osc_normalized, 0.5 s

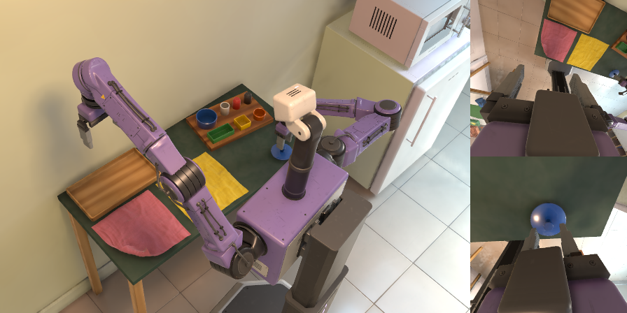R 320 -406 66, 0 0 -100, 1 -100 0, 44. L 518 276 543, 0 0 -100, 0 -100 0, 94. Base. Camera -324 854 1672, 36 -52 -78, -77 -63 7

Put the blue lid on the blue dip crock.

[-0.002, 0.005, -0.186, 0.000, 0.000, -0.014, 0.07, 0.000, 0.000, 0.000, 0.000, 0.000, 0.000, -1.00, 0.000, 0.000, 0.000]
